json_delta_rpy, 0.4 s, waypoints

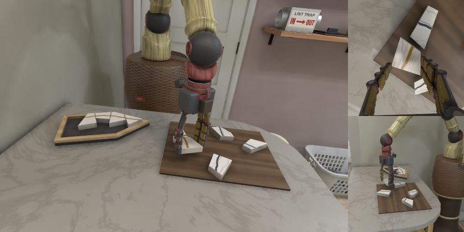R 559 396 73, 0 0 -100, -87 50 0, 70. Base. Camera 1043 516 432, -82 -30 -48, -39 92 9

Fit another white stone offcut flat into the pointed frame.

{"arm": {"position": {"x": 10.9, "y": -161.9, "z": 26.8}, "rotation": {"roll": -0.2, "pitch": -0.2, "yaw": -27.2}, "grip": 0.48}, "base": {"forward": 0.2, "left": 0.1, "turn_left": 0.0}}
